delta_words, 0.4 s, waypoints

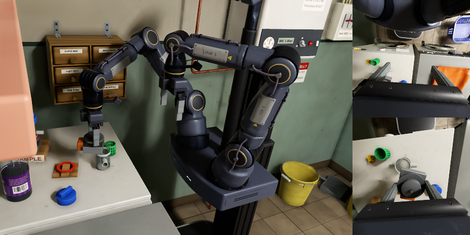R -247 604 991, 0 100 1, 42 1 -91, 71. L 25 437 942, 0 100 0, 43 0 -90, 110. Base. Camera 765, 4 44 89, 100 -10 0

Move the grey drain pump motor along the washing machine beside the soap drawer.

R right 69 down 61 near 71 ccw 1 close 10 L right 1 up 1 tipaway 0 B500500500
